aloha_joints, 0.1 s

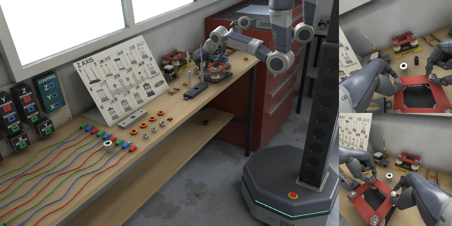R joints -42 7 22 89 20 -53 15, 461 51 79, -9 52 -85, 99 17 0, 5, tips 14 32 124, 16 59 125, 7 45 62, -10 43 56, -22 41 51. L joints -54 -2 54 101 10 -61 14, 474 157 79, 5 -30 -95, -99 -17 0, 4, tips 15 -33 124, 15 -60 126, 7 -45 63, -10 -43 56, -22 -41 51. Torso joints 670. Base. Camera -336 1414 698, 56 -65 -51, -79 -61 -8
[-0.943, -0.027, 0.942, 1.764, 0.183, -1.057, 0.249, 0.05, 0.015, -0.033, 0.124, 0.015, -0.060, 0.126, 0.007, -0.045, 0.063, -0.010, -0.043, 0.056, -0.022, -0.041, 0.051, -0.737, 0.125, 0.379, 1.550, 0.346, -0.924, 0.260, 0.05, 0.014, 0.032, 0.124, 0.016, 0.059, 0.125, 0.007, 0.045, 0.062, -0.010, 0.043, 0.056, -0.022, 0.041, 0.051, 0.670, 0.000, 0.000, 0.000]

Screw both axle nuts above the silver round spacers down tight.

[-0.960, -0.049, 0.913, 1.780, 0.113, -1.047, 0.383, 0.00, 0.015, -0.038, 0.122, 0.016, -0.053, 0.124, 0.007, -0.045, 0.063, -0.010, -0.044, 0.055, -0.021, -0.041, 0.051, -0.709, 0.147, 0.382, 1.531, 0.405, -0.965, 0.159, 0.00, 0.016, 0.038, 0.123, 0.017, 0.053, 0.124, 0.006, 0.045, 0.062, -0.010, 0.044, 0.055, -0.022, 0.041, 0.051, 0.670, 0.000, 0.000, 0.000]
